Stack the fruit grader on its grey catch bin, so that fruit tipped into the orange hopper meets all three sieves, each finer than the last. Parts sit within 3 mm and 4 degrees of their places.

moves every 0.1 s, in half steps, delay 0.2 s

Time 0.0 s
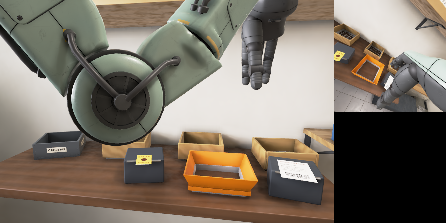C510 R546503368500600500526500597115t519487648i527625649m505626650r484626645e486506317

hold
R494502506502498500500t500503501i500496501m500496500r500496500
R485508513506498498500t500507501i500493501m500493500r500493500
R468518526510496499500t500510501i500490501m500490500r500490500
R448528543516492497500t500511500i500490500m500489500r500489500
R435534554520488495500t500511500i500490500m500489500r500489500
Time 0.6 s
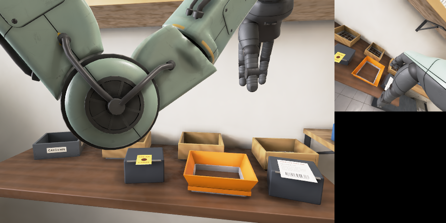C510 R543505371501600504524496597105t520494649i527617650m505619650r484619645e482508316

R429538558522488495500t500511500i500490500m500489500r500489500
R426538562522488497500t500511500i500490500m500489500r500489500
R428540562520490499500t500511500i500490500m500489500r500489500
R429540560518492499500t500511500i500490500m500489500r500489500
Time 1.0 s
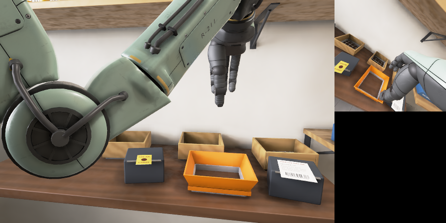C510 R528513385503598520515480597078t520507649i527605650m505605650r484605645e466516314

R428540562518492497500t500510500i500490500m500489500r500489500
R428538564514492497500t500510500i500489500m500489500r500489500
R428538562512494499500t500509500i500489500m500489500r500489500
R428540562510496501500t500509500m500489500r500490500
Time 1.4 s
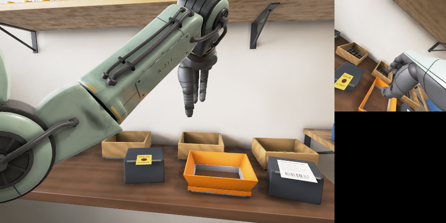C510 R512522400503595532509468594052t520520649i527592650m505591650r484591645e452520310

R428540564506498500500t500509500i500494500m500495500r500495500
R430538564504498500500t500503500i500495500m500496500r500497500
R430540564504498500500t500504500
R428540566t500503499i500496499m500498499
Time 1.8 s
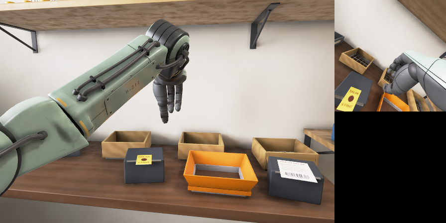C510 R496530414502593536506464593033t520530649i527583650m505582650r484583645e443522308

R428538566504500500500t501509498i500495498m500497499r500499500
R428538566t500501500i500500499m499500500
R428540564504498500500i500502501m500501501
R430538564i500503501
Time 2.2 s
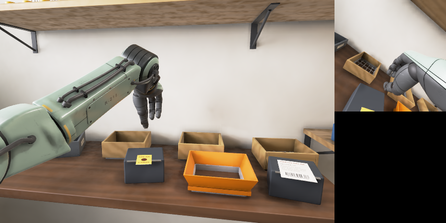C510 R480539429502593538506462592024t520535648i527578649m505579649r484581645e440522308

R430538566504498500500
R432540564t500499500
R439544557504500500500
R456542540
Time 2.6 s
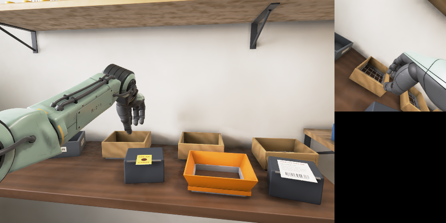C510 R465548443502592539505461592029t520532649i527581650m505581650r484581645e439522313

R479536521
R496522508
R500510502
hold
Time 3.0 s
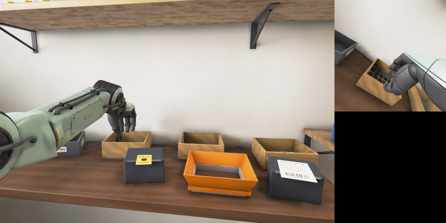C510 R458556449502591540505459591030t519532649i527581650m505581650r484581645e438521315

hold
R500502500
R500514500
R500530498t500502500i500498500m500498500r500498500
R500552498t500505500i500495500m500494500r500495500
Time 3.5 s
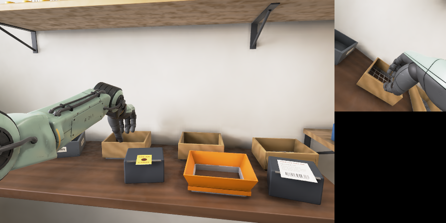C510 R458556449502591541505459591030t519532649i527581650m505581650r484581645e438521315

R500564500r500495500
R502554500t500504500i500495500m500494500r500495500
R500536500t500504500i500495500m500494500r500495500
R500518500t500504500i500495500m500494500r500495500
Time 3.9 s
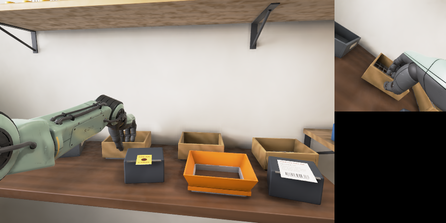C510 R458568449502591541505459591021t520536649i527576650m505575650r484577645e438521315

Rt500501500i500495500m500494500r500495500
Rt500498500i500495500m500494500r500495500
Rt500498500i500495500m500494500r500495500
Ri500494500m500494500r500495500
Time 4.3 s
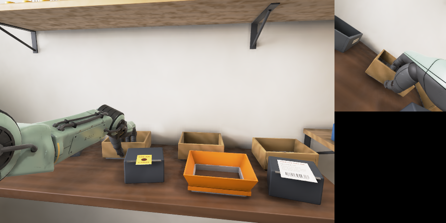C510 R459571449502591541505459591012t520538649i527570650m505568650r484571646e438521316

Ri500494500m500498499r500495500
Rt500503500i500499500m500498499r500494500
Rt500509498i500497498m500498498r500494500
R500498498t501516496i500495497m500496498r500497499
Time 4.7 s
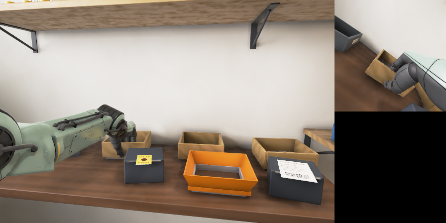C510 R459571449502591541505459591009t520536649i527565651m505564650r484565646e438521316

R500488500t501518494i500493496m500495497r501495498
R498472500502500500500
R488446501504498498500t501517495i499492497m501494498
R474428503504496498500
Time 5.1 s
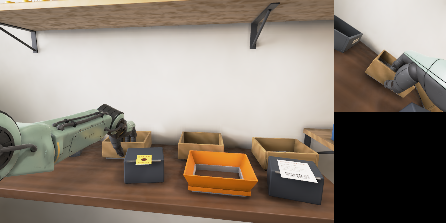C510 R458570449502591540504460591005t520539648i527564649m505563649r484563646e438521315

R448428505502494500500i499490497r500498499
R426444506500490500500
R413456507500488500500
R409462509498488500500
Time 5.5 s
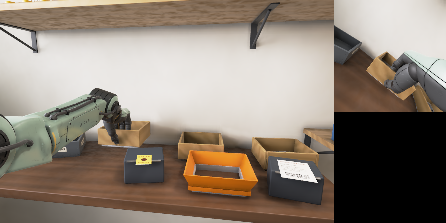C510 R450556450501591541501459591004t521539649i527565650m506561650r484560645e436522314

R407468509498488500500
R405472509500488502500
R403478507500488502500
R403484507498486500500
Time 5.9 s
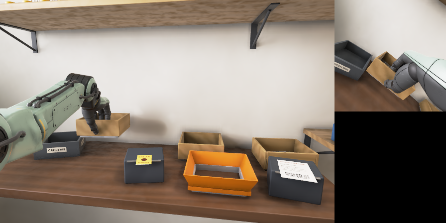C510 R429549451497592539493461592005t520539649i527564650m506561650r484561645e434521317

R403490509498486500500
R403496509498486502500
R409502507498488500500
R419504508500490500500
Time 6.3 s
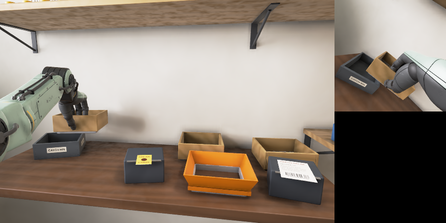C510 R407546453494593536484463592004t521539649i527564650m506561650r484561645e430520322

R446510505500492502500
R474514501
R492512498t499517495i500492497
hold
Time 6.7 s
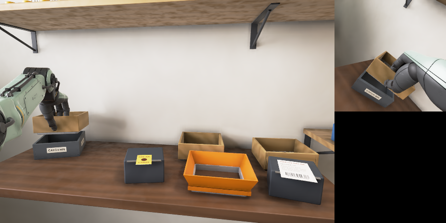C510 R392549455491594534477465591004t520539649i527564650m506562650r484561646e427519326

hold
hold
R502498500504500500500
R502498500504496500500
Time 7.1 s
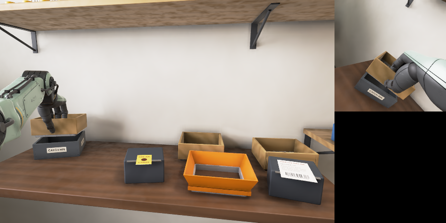C510 R392550455491594534478465591005t520539649i527564650m506562650r484561646e427519326

R502500500502492500500
R502504500500490500500
R500510502500488500500
R500514502502490500500
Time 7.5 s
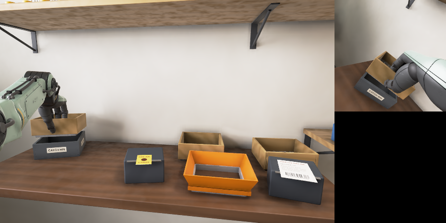C510 R392550455490593534474464590004t520539649i527564650m506562650r484561645e427519326

R502516500
R502516500
R500508502504500500500
R500508500508500500500
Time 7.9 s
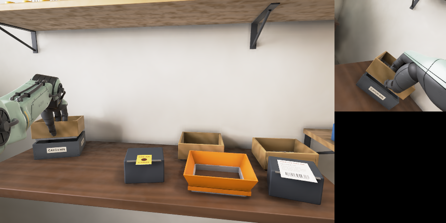C510 R392554455488593533469464588005t520539649i527564650m506562650r484561646e428519327

R500518494514500503500
R500520492514500503500
hold
hold
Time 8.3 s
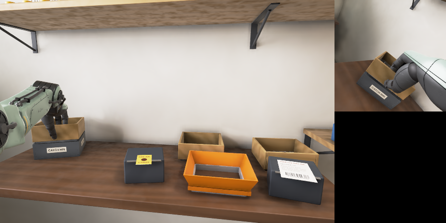C510 R392558455487591539469459586004t520539649i527564650m506561650r484561645e428520323

Rt499513496i500494498m500497498
Rt499504499i500498499m500499499r500499500
Rt500499500i500501500m500501500r500501500
R500496498
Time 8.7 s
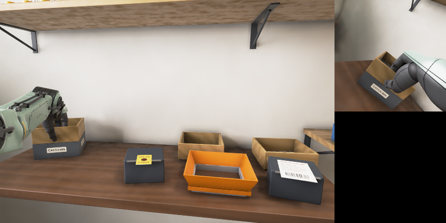C510 R392558455487591540469458585005t520539649i527565650m506562650r484561646e428520323

R500486498t500499500i500501500m500501500r500501500
R500472500m500501500r500501500
R500450500t500498500i500503500m500503500r500503500
R500436500t500494500i500509500m500508500r500509500
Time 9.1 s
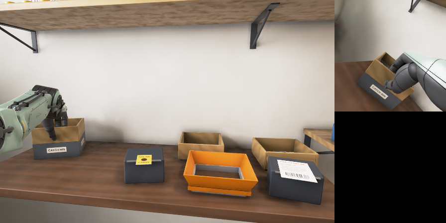C510 R392555455487590541469457585009t520536649i527566650m506563650r484562646e428520323

R500444500t500491499i500512500m500513499r500511500
R500464500t499491499i500513500m500514499r500516500
R500484500t499496500m500511500r500513500
R500494500t499500500
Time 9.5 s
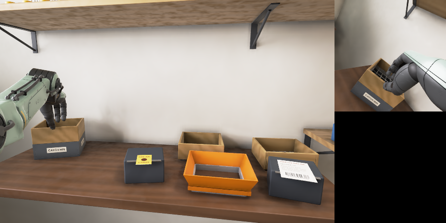C510 R392543455487590541469457585028t520529648i527577650m506575649r484574646e428519324

Rt500503501
Rt500503500
hold
hold
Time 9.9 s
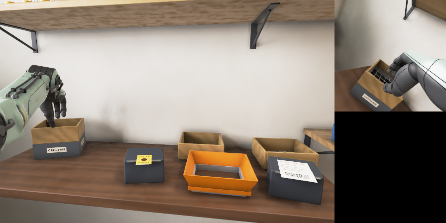C510 R392543455487590541469457585033t519530649i527582650m506581649r484582646e428519324

Re500508504
R500498500e500516504
Re500522506
Re500524508
Re500528508
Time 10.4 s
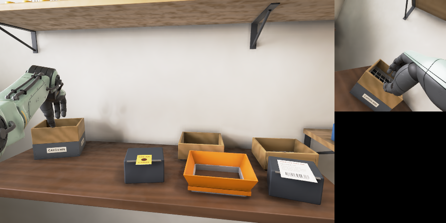C510 R392542455487590541470457585032t519530649i527582650m506581650r484583646e428522325

Re497532510
Re497536512
Re497536514
Re497536514
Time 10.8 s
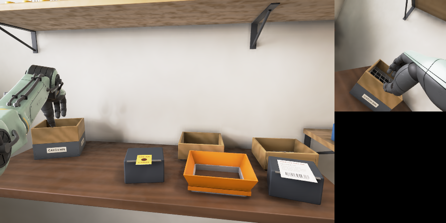C510 R392542455487590541469457585032t519530649i527582650m506581650r484583646e428529326

Re497536516
Re497536516
Re497534516
Re497532516
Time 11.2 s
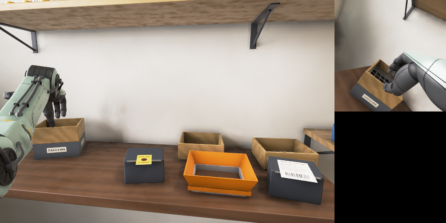C510 R392542455487590541469457585032t519530649i527582650m506581650r484583646e427538329

Re497528516
R500500500e497522514
R500502500e497518510
Re500514508
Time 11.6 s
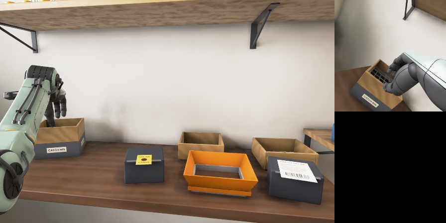C510 R392542455487590541469457585032t519530649i527582650m506581650r484583646e427544332

hold
hold
hold
R500502500
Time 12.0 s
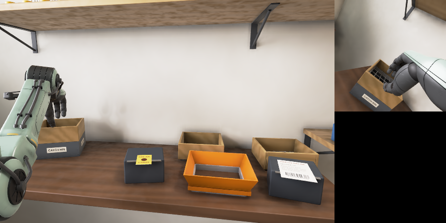C510 R392542455487590541469457585032t519530649i527582650m506581650r484583646e427546333

hold
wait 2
B501500496
B502500489
B503500481
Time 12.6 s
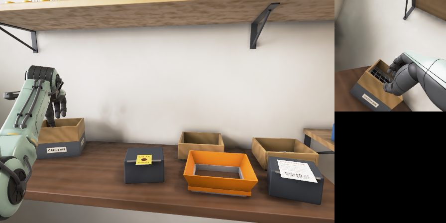C510 R392543455487590541470457585032t519530649i527582650m506581650r484583646e427546334

B504500473
R504500500 B505500465
B506500458
B507500452
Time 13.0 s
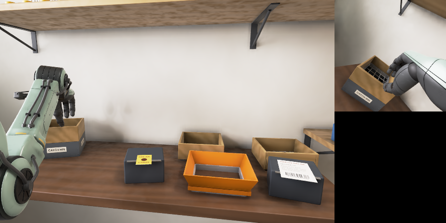C510 R404543458490590542475457587032t519530649i527582650m506581650r484583646e432546335

B508500447
R502500500 B509499443
B509499439
B510499437
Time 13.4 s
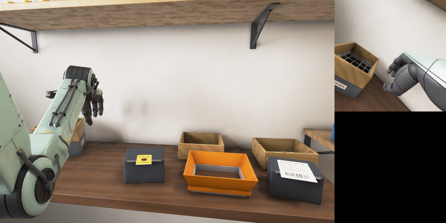C510 R434543463496590543489457590032t519530649i527582650m506581650r484583646e442546337

B510499436
B510499435
B510499435
B510499437
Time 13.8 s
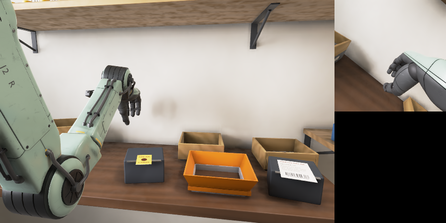C510 R472543462505590543507457590032t519530649i527582650m506581650r484583646e455546337

B509499440
R500500500 B508499444
B508499449
B507499454
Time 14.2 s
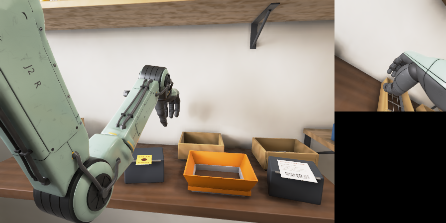C510 R508543454513590541524457587032t519530649i527582650m506581650r484583646e467546335

B506499460
R498500500 B505500467
B504500475
R498500502 B502500482
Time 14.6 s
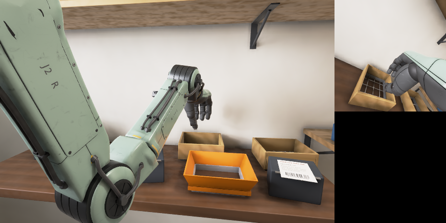C510 R532543444518590539536457583032t519530649i527582650m506581650r484583646e475546332

R498500502 B501500489
hold
hold
hold
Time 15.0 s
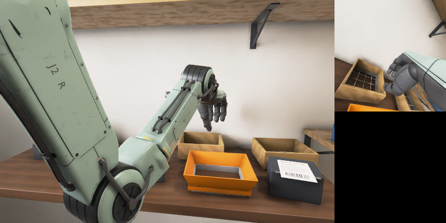C510 R540543440520590538540457581032t519530649i527582650m506581650r484583646e477546331

R496500504500504500500t500501500i500501500r500499500
R492502508500510500500t501505499i500498500m500499500
R485506513500520500500t500501500i500499500
R479506519500528500500t500503500
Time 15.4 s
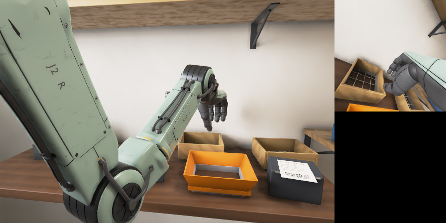C510 R539543441521590538541457580032t519531649i527582650m506581650r484582646e476546331

R475506523500532500500t500507498i500497499m500498499
R475508525500534500500t500499500i500500501m500501500
R475508525500534500500
R473508525500536500500i500501501m500501501
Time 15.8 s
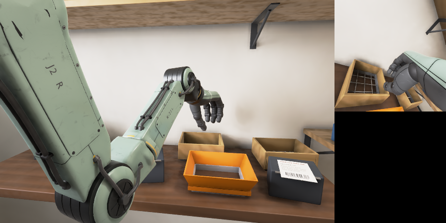C510 R535544445528590532558457569024t520536648i527579649m506580649r484582646e471546335

R473508525498536502500
R473508525498534502500
R475508525500534500500
R475508525500534500500
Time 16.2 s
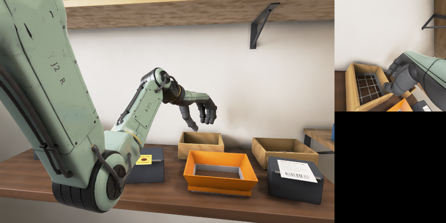C510 R529546450534591523575458551030t519532648i527580650m506581650r484582646e467543344

R475506525500534500500
R475508525498534500500
R475508525498534502500
R474508527500536502500
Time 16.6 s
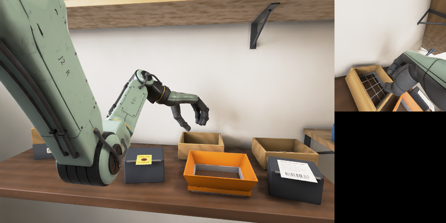C510 R524548455540591514586458530030t519532648i527580650m506581650r484582646e464537356

R474508527500536500500
R475510525500534500500
R477514523500530502500
R481518519500526502500
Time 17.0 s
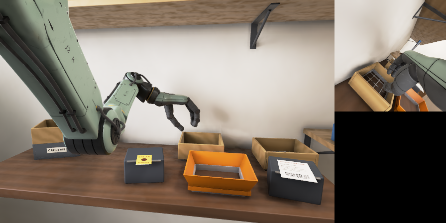C510 R518550460542591503591458505030t519532648i527580650m506581650r484582646e460525371

R487522513498520502500
R492524508498512502500
R496516504500506502500
hold
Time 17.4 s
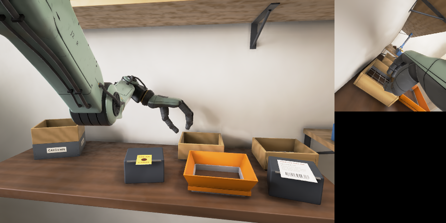C510 R515554464541591494590459488030t519532648i527580650m506581650r484582646e459515381

R500500500
hold
hold
hold
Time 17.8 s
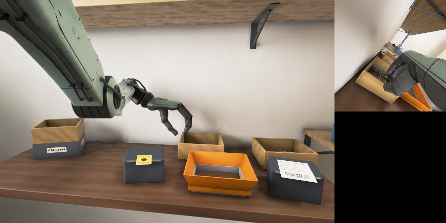C510 R514556464540591494590460487030t519532648i527580650m506581650r484582646e459514381

hold
R502500500
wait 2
R504512502
R506530502t500501501i500497500m500498500r500498500
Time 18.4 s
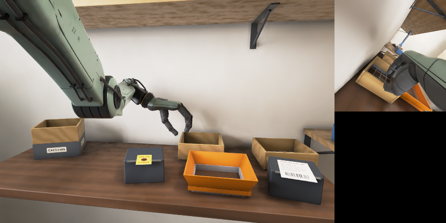C510 R514556464540591494591460487030t519532648i527580650m506581650r484582646e459514381

R504552502t500504501i500493500m500495500r500495500
R502564500t500505500r500495500
R500554500t500506500i500493500m500495500r500495500
R500536500t500506500i500493500m500495500r500495500
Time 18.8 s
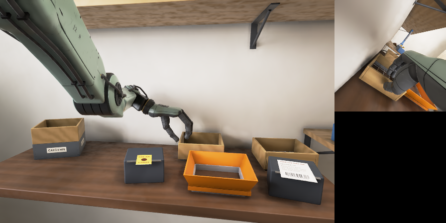C510 R515567464540591494590459487022t520535649i527575651m506577650r484578646e460511383

R500516500t500505500i500493500m500495500r500495500
R500504500t500501500i500493500m500495500r500495500
Ri500493499m500495500r500495500
Ri500498499m500495500r500495500
